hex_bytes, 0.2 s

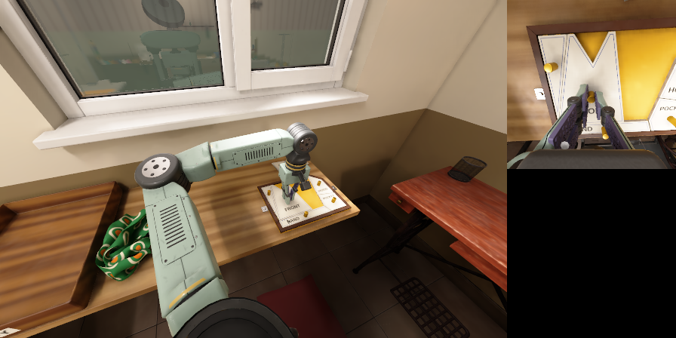R 131 483 413, 1 100 0, 96 -1 29, 11. Base. Head -14 40. Camera 517, 0 64 76, 100 0 0

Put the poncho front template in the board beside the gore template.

8007FE8057F881A800C8E800800800800800
